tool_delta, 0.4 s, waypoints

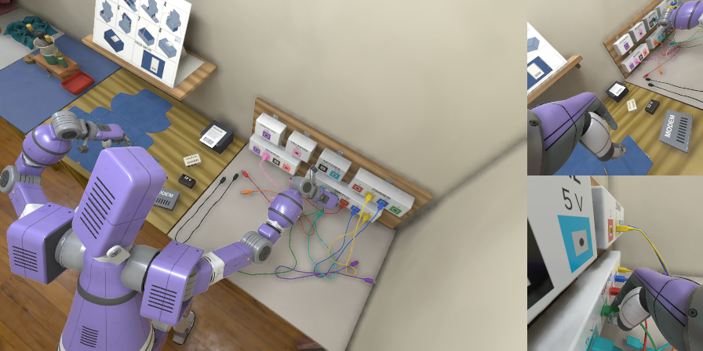R 413 1156 582, 39 83 40, 79 -8 -61, 2, tips 14 36 124, 15 59 127, 6 45 62, -10 44 56. L -438 987 663, 1 100 0, -77 1 -63, 15, tips 15 -25 124, 15 -68 125, 6 -43 75, -10 -40 67. Base. Camera 1251, 9 86 50, 99 -10 0

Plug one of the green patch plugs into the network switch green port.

R501498499501501499498t506525490i506471487m500500500r500500500 L499499501500500500501t500501500i501500500m500500500r500500500 B500500500
